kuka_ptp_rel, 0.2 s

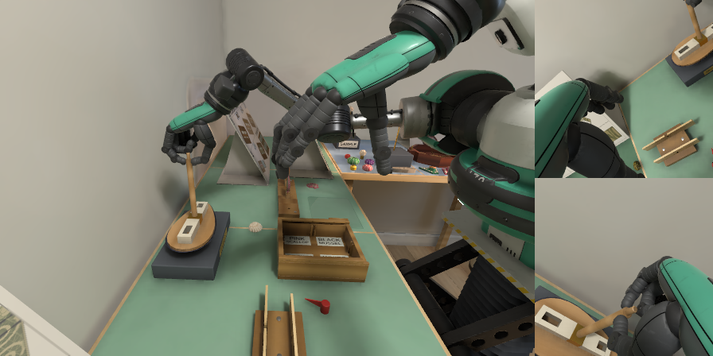R joints 87 16 -54 74 38 -87 41, 683 -60 209, 6 0 -100, 100 1 6, 2, tips 19 33 107, 18 58 109, 7 44 73, -10 41 65, -22 40 58. L joints 105 54 -59 126 78 -104 65, 439 150 303, 0 0 -100, -100 0 0, 96, tips 15 12 123, 21 -106 124, 4 -106 125, -13 -107 122, -28 -104 102. Torso joints 198. Camera 510 427 406, 2 -91 -41, -100 -3 3

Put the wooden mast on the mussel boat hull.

R: GRIP(6.1)
R: SET_thumb({thumb_x -0.2, thumb_y -1.2, thumb_z 0.0})
R: SET_index({index_x 0.0, index_y 2.9, index_z -0.8})
